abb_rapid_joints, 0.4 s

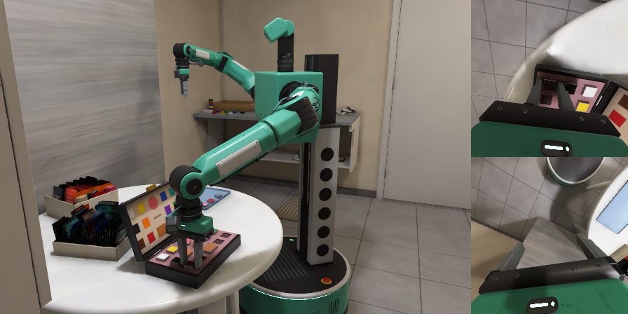R joints 140 63 -117 114 -63 98 -132, 468 -338 1107, 0 0 -100, 0 100 0, 110. L joints 92 66 -119 52 -72 69 33, 582 729 774, 0 0 -100, 77 -64 0, 32. Torso joints 551. Base. Camera 666 1563 1258, -23 -94 -25, -97 24 -1
T_ROB_R: MoveAbsJ [139.7,62.8,-117.1,114.0,-63.4,97.9,-132.2], vmax, fine, tool0;
T_ROB_R: g_MoveTo 110.0;
T_ROB_L: MoveAbsJ [92.4,65.6,-119.4,52.0,-71.6,69.3,33.1], vmax, fine, tool0;
T_ROB_L: g_MoveTo 32.2;
Set_torso [550.5];
Set_base [0.0,0.0,0.0];

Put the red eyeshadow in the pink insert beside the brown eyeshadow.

T_ROB_L: MoveAbsJ [96.1,67.8,-119.5,56.5,-74.3,71.4,35.8], vmax, fine, tool0;
